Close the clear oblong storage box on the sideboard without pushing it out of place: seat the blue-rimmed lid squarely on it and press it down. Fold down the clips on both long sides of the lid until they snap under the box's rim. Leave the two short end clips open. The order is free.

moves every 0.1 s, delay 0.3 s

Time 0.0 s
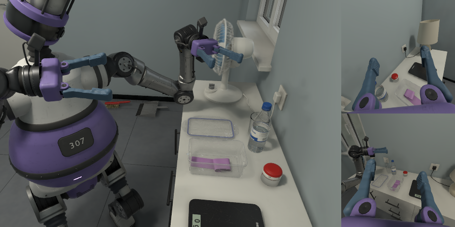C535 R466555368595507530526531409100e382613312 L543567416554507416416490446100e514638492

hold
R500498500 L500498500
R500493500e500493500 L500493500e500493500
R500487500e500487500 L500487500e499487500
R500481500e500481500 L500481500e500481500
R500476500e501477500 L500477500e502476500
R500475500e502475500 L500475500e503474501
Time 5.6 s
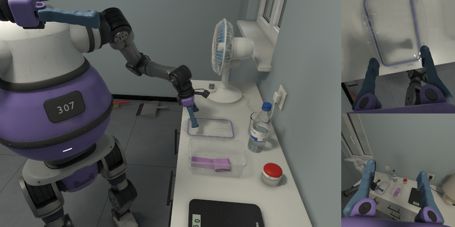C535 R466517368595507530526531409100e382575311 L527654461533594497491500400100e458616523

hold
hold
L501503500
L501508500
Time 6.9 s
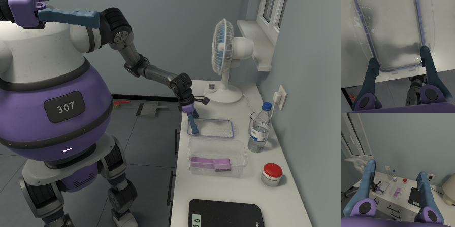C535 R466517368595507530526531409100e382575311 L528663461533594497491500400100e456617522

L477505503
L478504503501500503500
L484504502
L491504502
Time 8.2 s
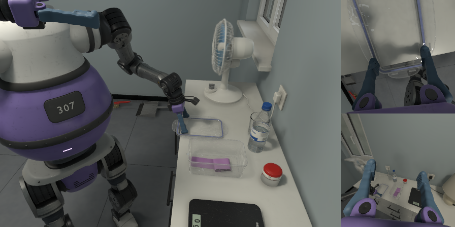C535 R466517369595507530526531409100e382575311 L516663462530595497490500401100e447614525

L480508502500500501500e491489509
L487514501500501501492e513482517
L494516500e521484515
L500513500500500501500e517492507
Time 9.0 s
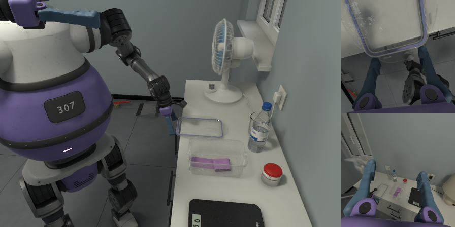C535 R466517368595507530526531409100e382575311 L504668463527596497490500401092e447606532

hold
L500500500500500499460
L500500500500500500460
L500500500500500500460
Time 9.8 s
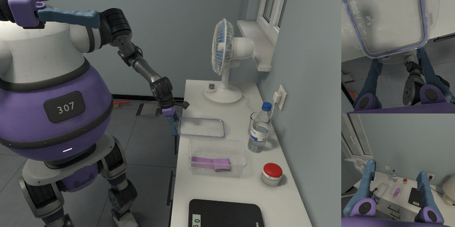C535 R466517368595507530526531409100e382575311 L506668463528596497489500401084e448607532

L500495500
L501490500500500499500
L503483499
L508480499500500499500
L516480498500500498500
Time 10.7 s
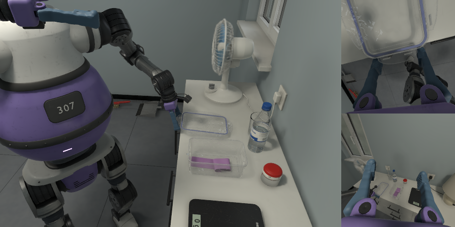C535 R466517368595507530526531409100e382575311 L510658462530595497489500401084e453606532

R500500500 L501499500
L500500500500500499500
hold
hold
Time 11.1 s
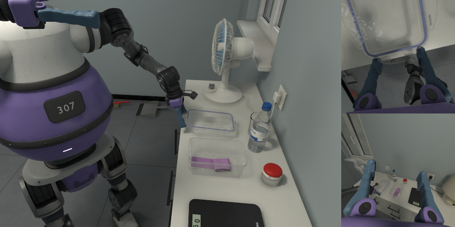C535 R466517368595507530526531409100e382575311 L514656462530595497489500401084e456607532

L500497498
L500493494499500499500
L501486488498500498500
L502481483498500498500
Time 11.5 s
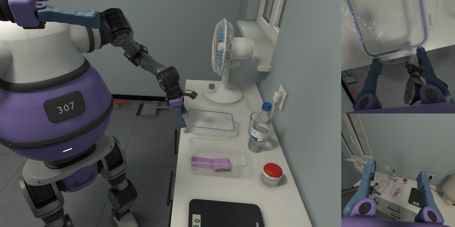C535 R466517368595507530526531409100e382575311 L514656462531595497490500401084e456607532

L502478474498499498500
L500479465497499497500e537509483
L498485458497500497500e553499482
L496493455498500498500e559495477
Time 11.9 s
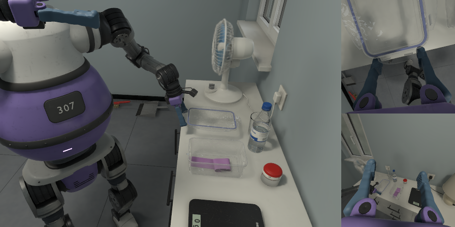C535 R466517369595507530526531409100e382575311 L515649455533594495490498401084e462611527

L495498454e557497468
L495500454e550501461
L495501454e541504456
L495501455e533504454
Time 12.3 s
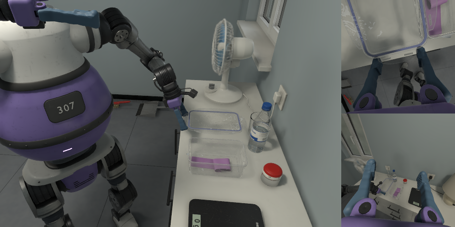C535 R466517369595507530526531409100e382575312 L514644437537592493491496401084e486610516

L496502458e526503457
L498503464e520501464
L499503476e513499476
L500502487e508497488
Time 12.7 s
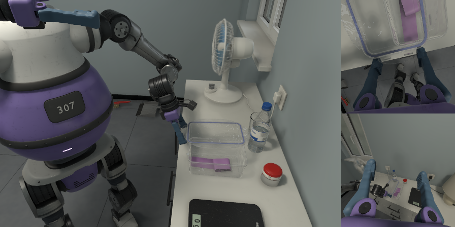C535 R466517368595507530526531409100e382575312 L512644417537593493491496401084e501612496

L500501493e506496495
L500500496e505496497
Le503497499
hold
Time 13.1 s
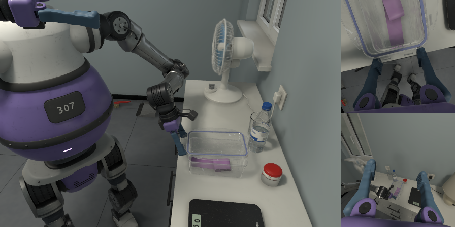C535 R466517368595507530526531409100e382575311 L512645408537593492491495401084e506611489

L500500500
hold
hold
L500504499500500503500
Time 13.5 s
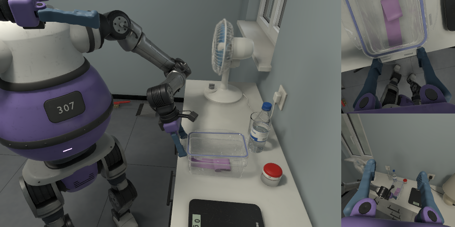C535 R466517369595507530526531409100e382575312 L512645407537593492491495401084e507610489

L500507499500500505500e504495502
L500508499500500504500e506493502
L501508499e505494501
L502505498e505495499
L504502496e506495496
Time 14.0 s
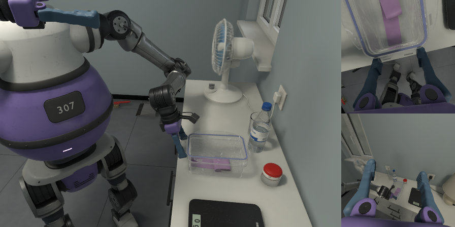C535 R466517368595507530526531409100e382575312 L512647407532594492491495401084e508609489

L502501497501500500500e506495494
L501501499503500499500e505496494
L500502501503500499500e505496494
L500502501503500500500e505496494
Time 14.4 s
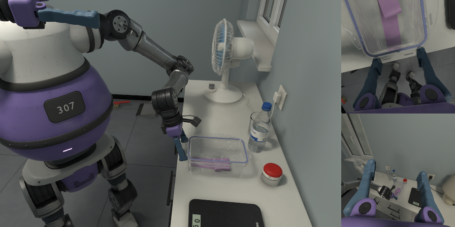C535 R466517368595507530526531409100e382575311 L513649406531595492491495401084e510607488

hold
hold
L499500500
hold
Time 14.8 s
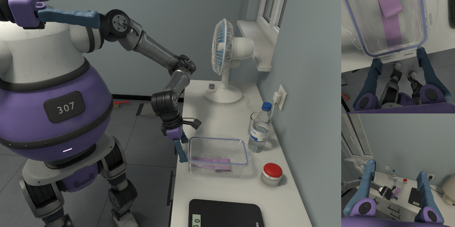C535 R466517368595507530526531409100e382575311 L513650406532595497491500400084e512605486

hold
hold
L500500500500500500516
hold
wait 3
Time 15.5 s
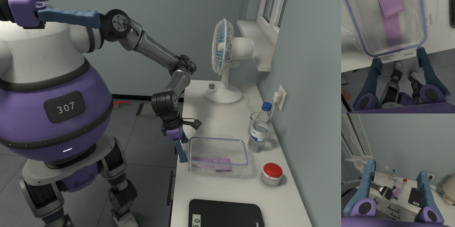C535 R466517368595507530526531409100e382575312 L513650406531595497491500400084e512605486

hold
L499497500
L498493500500500499500e504495498
L499486500e510488496
L503478500500500498500e516480495
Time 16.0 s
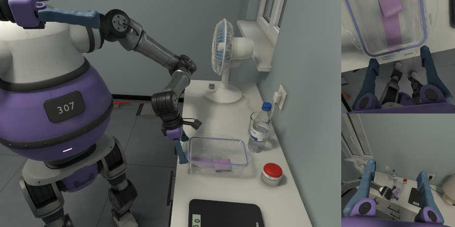C535 R466517368595507530526531409100e382575312 L513650406532595497491500400100e512605486

L515479499500500498500e515478498
L533489497500500498500e511481502
L544497496500500498488
L547500495500500498500
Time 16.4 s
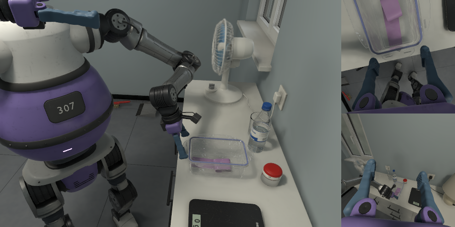C535 R466517368595507530526531409100e382575312 L517641406535594497491500400100e518598485

L544501496500501498500
L539503496500501498500
L530504497499500498500
L519506498499500498500
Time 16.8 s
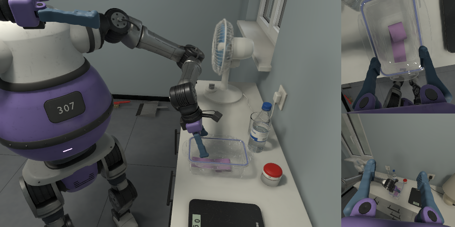C535 R466517368595507530526531409100e382575311 L534642404537593497490501400088e520593486

L510505499
hold
hold
hold
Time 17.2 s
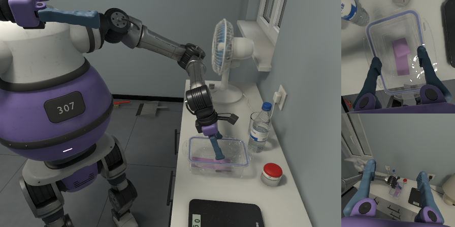C535 R466517368595507530526531409100e382575311 L544644403539592496490500400088e521593485

hold
L500502501
L500504500
L500504500
L500504500
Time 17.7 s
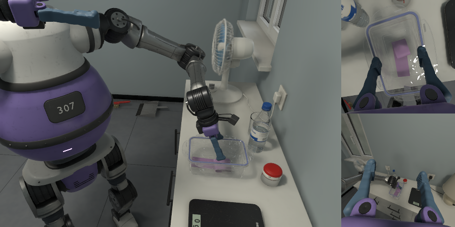C535 R466517368595507530526531409100e382575312 L544644403539592496490500400088e521593486

L500506500
L500507500
L500508500
L500509500
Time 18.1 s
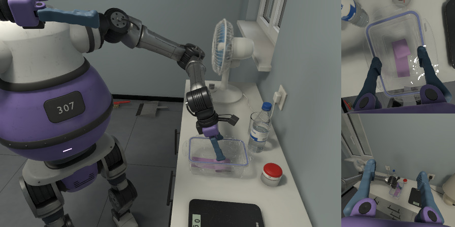C535 R466517369595507530526531409100e382575312 L544644403539592496490500400088e520593486

L500511500
L500512500
L500513500
L500514500
hold
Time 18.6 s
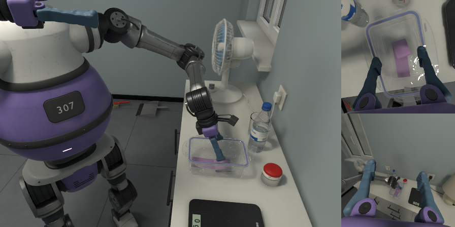C535 R466517369595507530526531409100e382575312 L544645403540592496490500400088e520593486

hold
L500504500
L500496497501500501490
L498494481502500500490
L496496465504499499500
L497505473508500499500
L499513490512500499500
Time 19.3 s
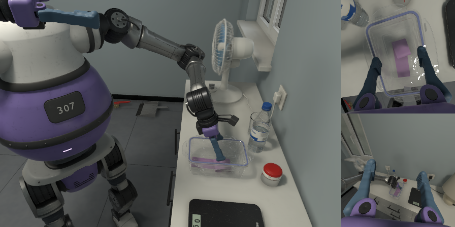C535 R467517368595507530526531409100e382575311 L544644402539592497490501400088e521594482

L500515500512500499500e500499477
L499512501512500499495e503494480
L500511502510500499500e503494486
L500509504506500500490e502496492
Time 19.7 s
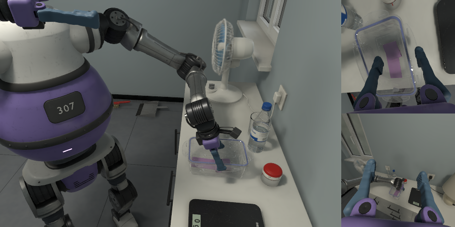C535 R466517369595507530526531409100e382575312 L543646393540591510491515402078e520597467

L500508504503500500500e502496498
L499508503501500501500e502497501
L500508503500500501500e501498503
hold
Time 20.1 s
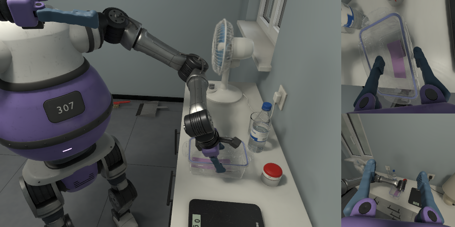C535 R466517369595507530526531409100e382575311 L543647394542588523491529405070e522594461

hold
hold
hold
L500501501493500502504
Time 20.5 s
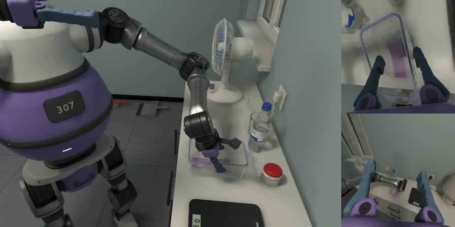C535 R466517369595507530526531409100e382575312 L543647394542588523491530405070e522593461

L499494501486500502506
L500488504482500502500
L501484511481500502500
L503487527484500502500
L504495541489500501500
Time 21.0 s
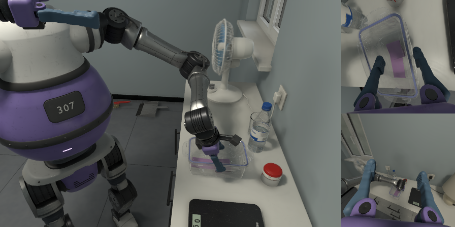C535 R466517368595507530526531409100e382575312 L543646394541590512491518402076e523591470

L504503541493500501500
L503508533495500501500
L502512518494500501500
L501514506492500501500
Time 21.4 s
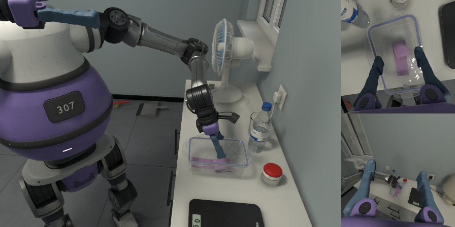C535 R466517369595507530526531409100e382575311 L544642407539592493491497400076e523583493

L500514500490500502500
L500513500489500502497
L500512499491500501500
L500510498494500501492
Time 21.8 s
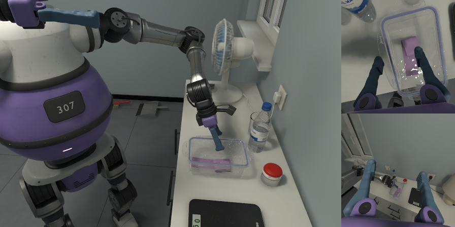C535 R466517369595507530526531409100e382575312 L545646414538591483491485402076e520578502

L500508497498500501500
L500508500500500501500
L500508499
hold
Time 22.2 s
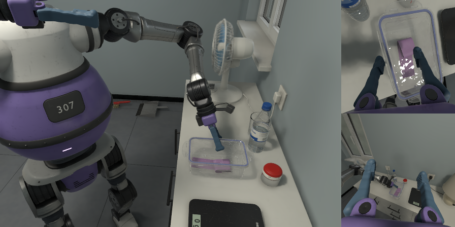C535 R466517369595507530526531409100e382575312 L545647412537588469491470405069e519576506

L500507500
hold
hold
L500500502508500500507
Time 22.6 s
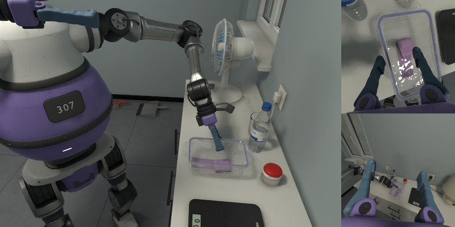C535 R466517369595507530526531409100e382575312 L545647412537587467491469406068e519575506

L500492504513500499531
L499478503512500499500
L496465499509500499500
L486460493509500499500
L476461487510500499500
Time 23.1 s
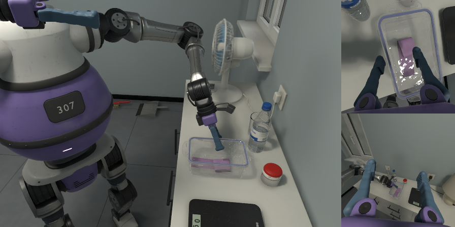C535 R466517368595507530526531409100e382575312 L545645413537590477491479403078e520576504

L472469485510500499500
L472477486508500499500
L478485489506499499500
L486491493e504503481
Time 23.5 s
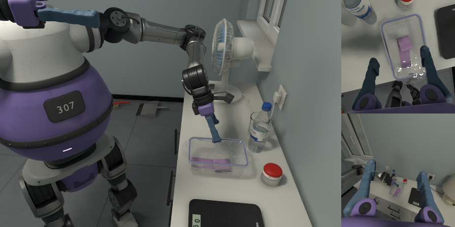C535 R466517368595507530526531409100e382575312 L537628410538592489490492401099e524580494

L494497497502500500500
hold
L500500500
hold
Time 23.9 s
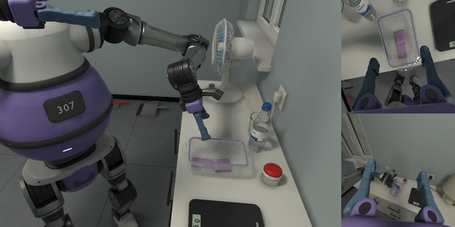C535 R466517368595507530526531409100e382575312 L529622406539592496491500400099e525582485

hold
hold
hold
hold
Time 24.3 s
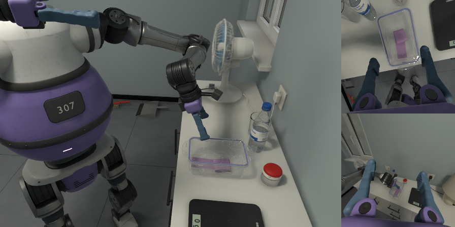C535 R466517368595507530526531409100e382575311 L529622406539592497490500400099e525582485

hold
hold
hold
hold
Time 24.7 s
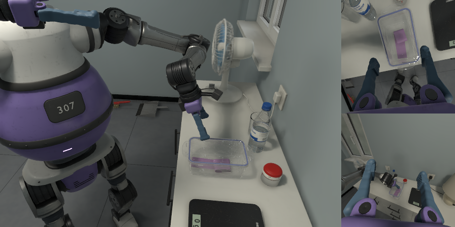C535 R466517368595507530526531409100e382575312 L529622406539592497490500400099e525582485

done
